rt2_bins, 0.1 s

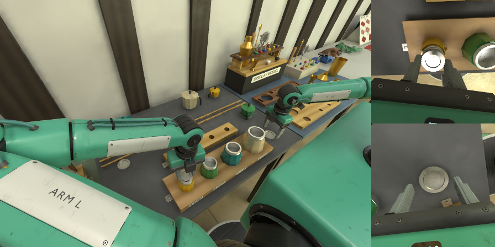R 367 -370 32, 0 1 -100, -97 23 0, 76. L 366 145 101, -1 1 -100, -23 -97 -1, 43. Base. Camera 109 314 619, 62 -40 -68, -55 -84 0

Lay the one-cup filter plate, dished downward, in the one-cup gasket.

0 128 129 124 128 128 128 78 127 128 125 128 128 128 169 128 128 128
